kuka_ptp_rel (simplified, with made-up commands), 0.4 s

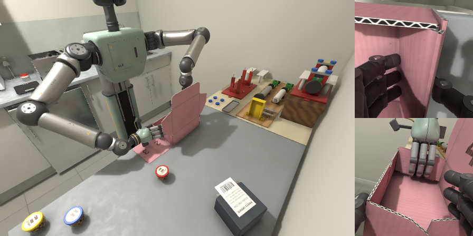R joints 52 60 -87 97 -8 48 118, 478 -94 75, 1 100 -9, 94 2 34, 92, tips 0 -65 145, 23 45 147, 0 45 147, -23 52 146. L joints 98 30 -113 110 -65 -7 78, 505 113 30, 13 -6 -99, 0 100 -6, 26, tips 0 21 143, 23 -24 146, 0 -23 146, -23 -22 146. Torso joints 738. Base. Camera 1010 -503 613, -56 58 -59, 74 68 -4

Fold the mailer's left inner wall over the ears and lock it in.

R: PTP_REL {A1 -0.43, A2 -0.11, A3 0.18, A4 -0.28, A5 -0.51, A6 0.38, A7 1.45}
R: GRIP(89.9)
L: PTP_REL {A1 0.23, A2 -0.81, A3 -0.34, A4 0.03, A5 -1.05, A6 -0.54, A7 0.83}
L: GRIP(8.5)
L: SET_thumb({thumb_x 0.0, thumb_y -4.4, thumb_z -1.9})
L: SET_index({index_x 0.0, index_y 3.4, index_z -0.8})
L: SET_middle({middle_x 0.0, middle_y 2.9, middle_z -0.5})
L: SET_ring({ring_x 0.0, ring_y 2.4, ring_z -0.7})
